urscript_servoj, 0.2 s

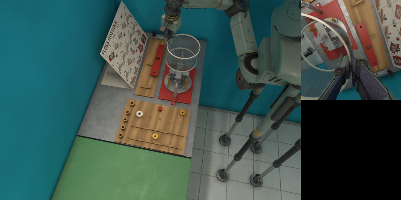R joints 74 115 -66 100 -61 107 -30, 641 -127 1066, 0 -1 -100, 91 -41 1, 2. Torso joints 609. Base. Camera 534 832 2009, 11 -52 -84, -98 -21 0
servoj([1.2844, 1.9999, -1.1557, 1.7422, -1.0646, 1.8692, -0.5240])
rq_move(250)
set_torso([0.609])
set_base([0.000, 0.000, 0.0000])

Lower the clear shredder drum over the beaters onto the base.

servoj([1.2457, 1.9797, -1.1768, 1.8014, -1.0677, 1.8235, -0.4768])
rq_move(255)
set_base([0.000, 0.000, -0.0001])
